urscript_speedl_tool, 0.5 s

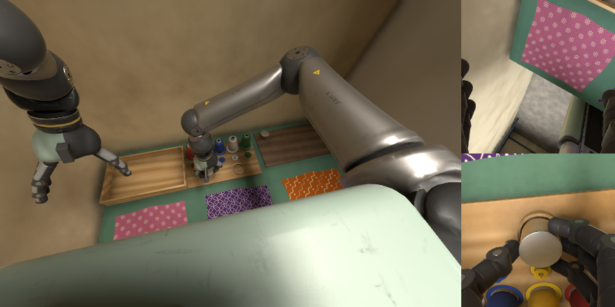R -96 633 275, -1 100 0, -98 -1 -20, 37, tips 0 -26 145, 23 18 145, 0 29 147, -23 18 145. L -336 346 129, -22 91 -36, 82 37 43, 126, tips 0 76 145, 23 -74 147, 0 -74 147, -23 -74 147. Base. Head -12 60. Camera 1494, 0 87 50, 100 0 0

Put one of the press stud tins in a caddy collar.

speedl(in_tool([0.001, 0.001, 0.014, 0.00, 0.00, 0.00]), a=5) # right
rq_move(210) # right
set_thumb([0.000, 0.000, 0.000]) # right
set_index([0.000, 0.000, 0.000]) # right
set_middle([0.000, 0.000, 0.000]) # right
set_ring([0.000, 0.000, 0.000]) # right
speedl(in_tool([0.000, 0.000, 0.000, 0.00, 0.00, 0.00]), a=5) # left
rq_move(0) # left
set_thumb([0.000, 0.000, 0.000]) # left
set_index([0.000, 0.000, 0.000]) # left
set_middle([0.000, 0.000, 0.000]) # left
set_ring([0.000, 0.000, 0.000]) # left
set_base([0.000, 0.000, 0.000])
set_head([0.00, 0.00])
